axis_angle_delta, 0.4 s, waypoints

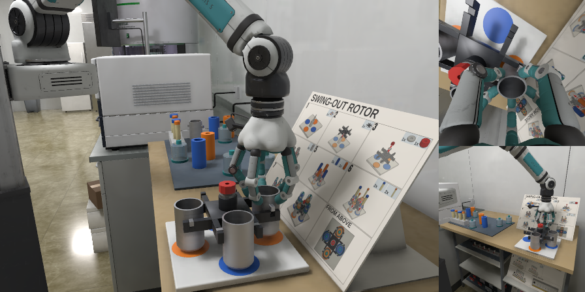R 328 -589 110, -1 1 -100, 67 -74 -1, 50, tips 0 -33 146, 31 -10 146, 20 27 146, -19 26 146, -31 -10 146. Base. Camera -87 -1059 376, 53 80 -27, 83 -56 -3

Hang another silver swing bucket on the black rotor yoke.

position: 0.0 0.1 -1.1; rotation: -0.90 -0.44 0.05 0.1; gripper: 5.5; thumb: 0.0 -0.4 0.0; index: 0.3 -0.1 0.0; middle: 0.2 0.3 0.0; ring: -0.2 0.3 0.0; little: -0.3 -0.1 0.0
base: 0.0 0.1 0.0
